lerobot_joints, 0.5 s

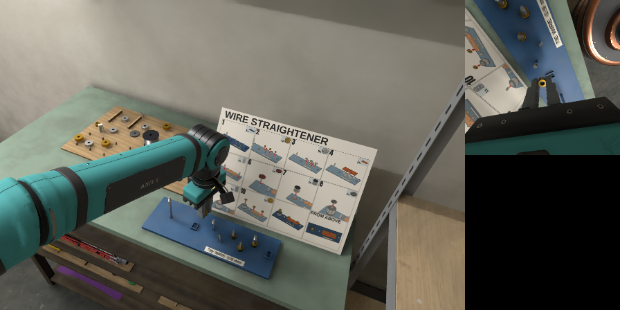R joints 36 -5 113 1 72 -90, 493 -313 82, 1 1 -100, -80 60 0, 14. Camera -41 -347 763, 74 -4 -67, 1 -100 7
{"j1.pos": 36.2, "j2.pos": -4.6, "j3.pos": 112.9, "j4.pos": 0.7, "j5.pos": 71.7, "j6.pos": -89.7, "grip.pos": 13}

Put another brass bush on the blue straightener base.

{"j1.pos": 42.8, "j2.pos": -4.9, "j3.pos": 114.9, "j4.pos": 0.1, "j5.pos": 70.1, "j6.pos": -96.1, "grip.pos": 7}
